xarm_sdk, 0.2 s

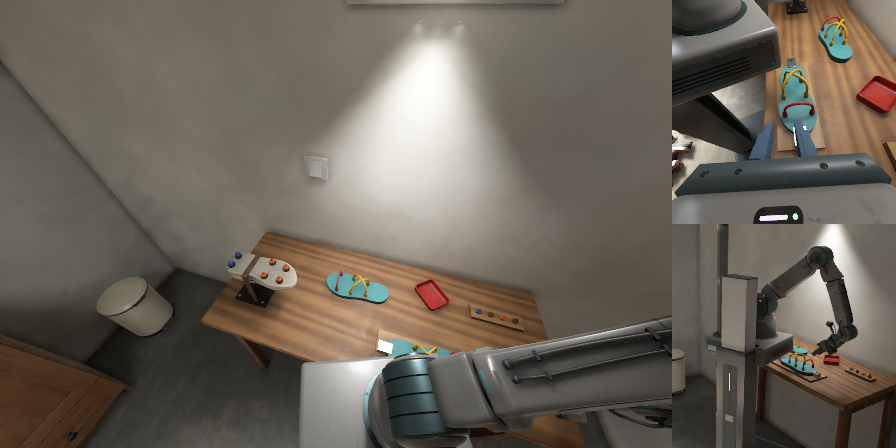R 104 -292 155, 26 71 -66, 94 -35 -1, 29. Base. Camera 6 145 826, 72 -5 -70, -7 -100 0
arm.set_servo_cartesian([104.1, -291.5, 154.6, -179.5, -49.1, 69.2])
arm.set_gripper_position(223)
base.move(0.0, 0.0, 0.0)

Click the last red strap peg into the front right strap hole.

arm.set_servo_cartesian([101.6, -298.2, 167.0, -179.4, -49.2, 69.0])
